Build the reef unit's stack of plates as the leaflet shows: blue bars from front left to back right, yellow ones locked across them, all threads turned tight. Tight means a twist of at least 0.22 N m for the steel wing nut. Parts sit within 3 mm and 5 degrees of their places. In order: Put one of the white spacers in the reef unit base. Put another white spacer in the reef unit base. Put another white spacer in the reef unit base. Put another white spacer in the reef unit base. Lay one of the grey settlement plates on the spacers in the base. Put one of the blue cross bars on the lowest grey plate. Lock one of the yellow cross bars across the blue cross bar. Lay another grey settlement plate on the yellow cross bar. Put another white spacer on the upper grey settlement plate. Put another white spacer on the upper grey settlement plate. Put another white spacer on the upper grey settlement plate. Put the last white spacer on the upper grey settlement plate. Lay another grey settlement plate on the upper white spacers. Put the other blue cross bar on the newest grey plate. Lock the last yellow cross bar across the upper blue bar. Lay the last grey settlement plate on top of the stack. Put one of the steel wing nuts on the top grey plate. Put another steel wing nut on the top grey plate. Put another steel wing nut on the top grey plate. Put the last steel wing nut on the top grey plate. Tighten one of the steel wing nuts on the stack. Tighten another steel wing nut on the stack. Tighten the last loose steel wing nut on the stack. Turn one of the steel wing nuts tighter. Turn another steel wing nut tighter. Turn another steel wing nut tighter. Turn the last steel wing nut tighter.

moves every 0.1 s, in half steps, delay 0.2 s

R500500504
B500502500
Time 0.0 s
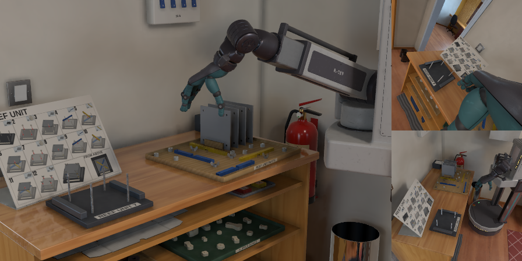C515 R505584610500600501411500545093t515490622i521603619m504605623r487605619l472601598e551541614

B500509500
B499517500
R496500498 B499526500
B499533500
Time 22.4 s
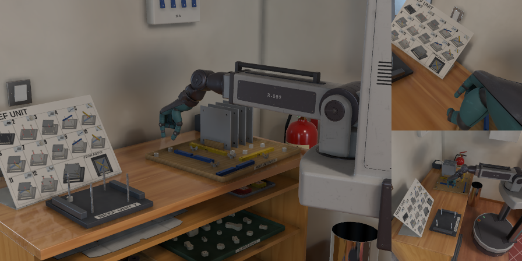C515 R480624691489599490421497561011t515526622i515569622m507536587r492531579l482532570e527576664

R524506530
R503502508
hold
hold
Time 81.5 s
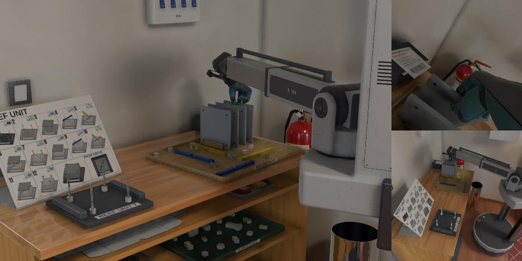C515 R546625799501600500569500572000t515542620i522557621m507557623r492528569l484529562e538574753

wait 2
R498470500
R498436500
R498404498
R498382498
R498374500
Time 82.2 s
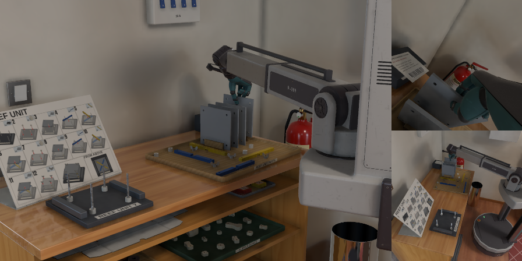C515 R546616799501600500569500572000t516542620i523558621m506556623r492528569l484529562e538569753

R502374502
R511380513
R518396523500498500500
R508432521496488494500
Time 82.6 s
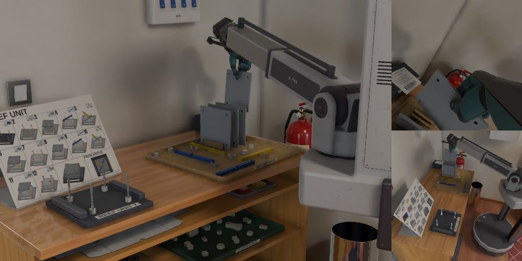C515 R546592799501600500570500572000t517543620i522559622m506555623r492528569l484529562e538546754

R487472509495476488500
R445488480493462481500
R410490449490454477500
R389490430488448475500
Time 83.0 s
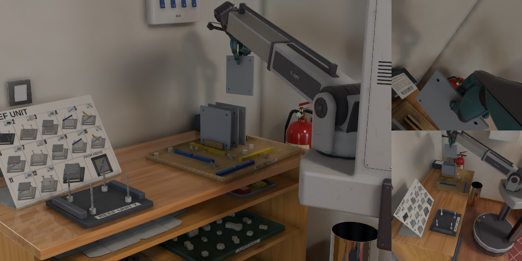C515 R546576803507600497560498580000t517543620i522559622m506555623r492528569l484529562e539532757

R387490425488448475500
R393490426490448475500
R397492424490448473500
R402492418490448471500
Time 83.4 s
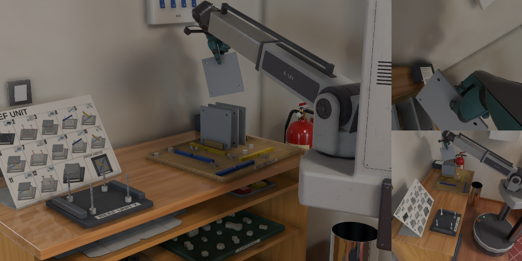C515 R523574788528596495524498597000t517543620i522559622m506555622r492528569l484529562e521532743

R408492417492448471500
R410494413492448471500
R414496411492450471500
R418498412494450471500
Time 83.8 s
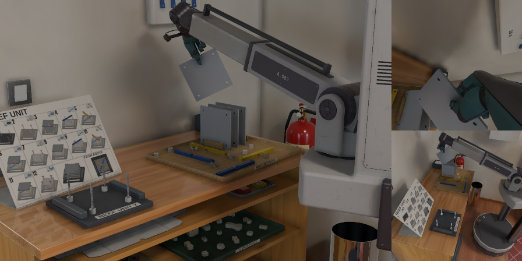C515 R505573773546589503489502599000t518543620i522559622m506555623r492528569l484529562e504532725

R422500410494450469500
R429502408496450468500
R431506409498450468500
R433508405498450468500
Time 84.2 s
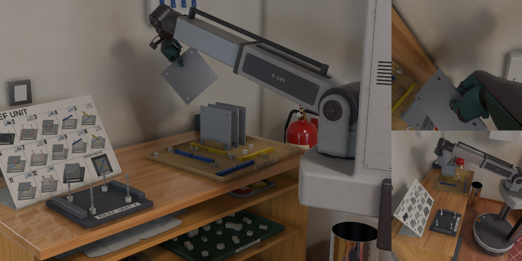C515 R488572753561576521454514587000t518543620i523559622m506555623r492528569l484529562e490533704

R437510405498450468500
R441514405500450468500
R445518404502452468500
R449520402505452466500
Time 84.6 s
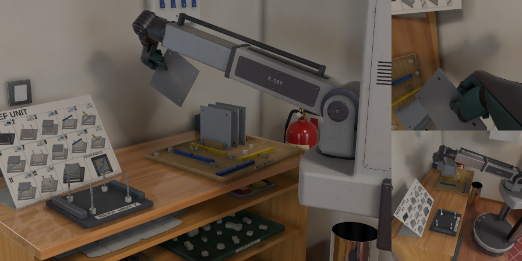C515 R471573731565558549427531561000t518543620i523559622m506555623r492528569l484529562e481537682

R451522400505452466500
R455526402505452466500
R459528403507452466500
R461530401509452467500
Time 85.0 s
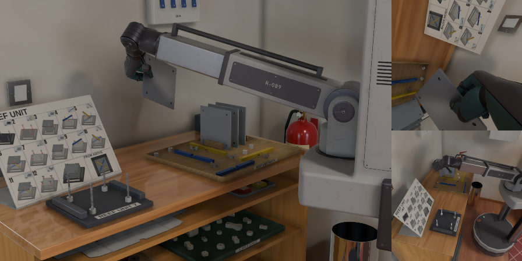C515 R459577709555540573420550533000t518543620i523559622m506555623r492528569l484529562e476544659

R465534401511452467500
R469538399513452467500
R472540398514454467500
R474544398514454469500
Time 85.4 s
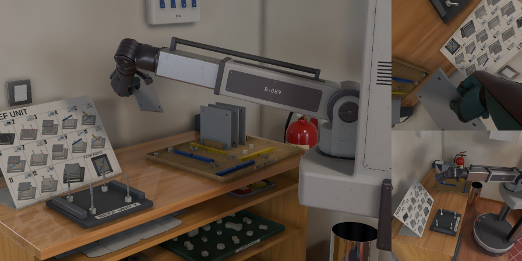C515 R450584687532522592428569508000t518543620i523559622m506555623r492528569l484529562e476553637

R478544398514454469500
R482546396516454467500
R482548396518452467500
R488550397520454469500
